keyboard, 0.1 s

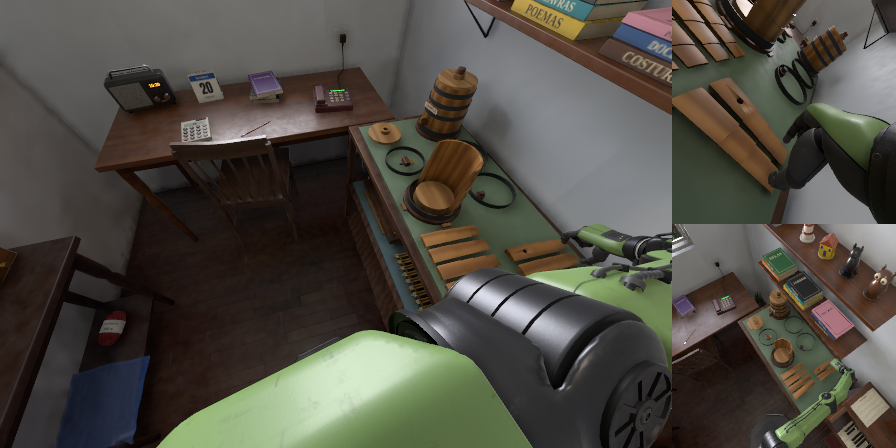R 700 614 304, 25 96 10, -33 -1 94, 34, tips 15 13 124, 15 80 125, 6 44 74, -10 40 66. Base. Camera 1467, 0 84 54, 100 0 0

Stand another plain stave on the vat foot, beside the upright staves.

> d2 f3 s3 e1 x1
